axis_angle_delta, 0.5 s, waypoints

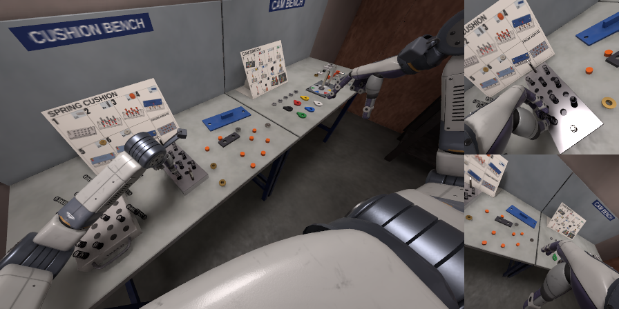R 352 -516 337, 0 0 -100, 100 0 0, 96, tips 15 -12 123, 23 106 124, 6 106 125, -10 41 66, -21 39 60. L 530 30 96, -11 -19 -98, -96 -24 15, 8, tips 15 -35 124, 24 -58 126, 6 -57 125, -10 -42 56, -22 -42 51. Base. Camera 121 -32 588, 59 -27 -76, -41 -91 0

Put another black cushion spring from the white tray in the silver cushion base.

right position: 0.0 0.0 0.0; thumb: 0.0 0.0 0.0; index: 0.0 0.0 0.0; middle: 0.0 0.0 0.0; ring: 0.0 0.0 0.0; little: 0.0 0.0 0.0
left position: 0.5 0.3 -0.4; gripper: 0.0; thumb: 0.2 -1.4 -0.4; index: -0.2 1.0 -0.4; middle: 0.0 0.5 -0.2; ring: 0.0 0.0 0.0; little: 0.1 0.0 0.0
base: 0.0 0.0 0.0
